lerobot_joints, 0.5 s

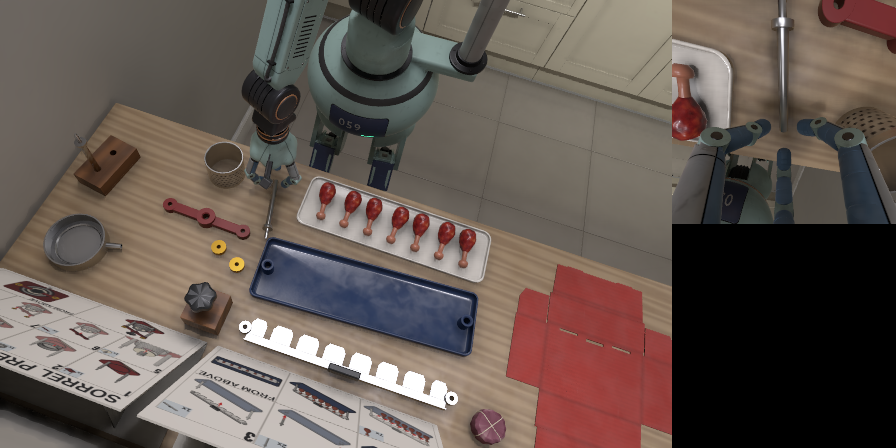R joints 21 19 133 8 21 82, 308 -129 36, 0 0 -100, -34 -94 0, 35, tips 0 -26 146, 22 13 146, -22 13 146. Torso joints 280. Base. Camera 826 71 910, -46 -5 -89, -27 96 9
{"j1.pos": 21.4, "j2.pos": 18.6, "j3.pos": 133.2, "j4.pos": 7.7, "j5.pos": 21.2, "j6.pos": 81.7, "grip.pos": 25, "thumb_x.pos": 0.0, "thumb_y.pos": -25.7, "thumb_z.pos": 146.4, "index_x.pos": 21.9, "index_y.pos": 12.8, "index_z.pos": 146.3, "middle_x.pos": -22.3, "middle_y.pos": 13.0, "middle_z.pos": 146.4, "t1.pos": 280.0, "forward.pos": 0.0, "left.pos": 0.0, "turn_left.pos": 0.0}

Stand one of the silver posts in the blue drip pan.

{"j1.pos": 18.4, "j2.pos": 20.3, "j3.pos": 125.8, "j4.pos": 7.2, "j5.pos": 25.4, "j6.pos": 65.6, "grip.pos": 25, "thumb_x.pos": 0.0, "thumb_y.pos": -26.0, "thumb_z.pos": 146.5, "index_x.pos": 21.6, "index_y.pos": 12.1, "index_z.pos": 145.9, "middle_x.pos": -22.6, "middle_y.pos": 13.2, "middle_z.pos": 146.5, "t1.pos": 280.0, "forward.pos": 0.0, "left.pos": 0.2, "turn_left.pos": 0.0}
